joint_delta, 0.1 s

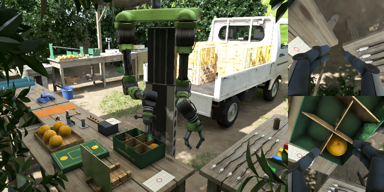R joints -47 8 94 -22 -70 -144, 439 113 968, -3 0 -100, -98 -22 3, 75, tips 0 -46 145, 12 46 147, -12 46 146. L joints 16 -11 109 -37 -94 -74, 402 381 937, 26 4 -96, -51 85 -10, 29, tips 0 24 145, 12 -23 147, -12 -22 146. Torso joints 783. Base. Camera 1523 578 1590, -87 -39 -30, -41 91 -1

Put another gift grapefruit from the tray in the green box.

R578455576496467493501i500499500m500500500 L500500500500500500501t500501500i500500500m500500500 B500500500
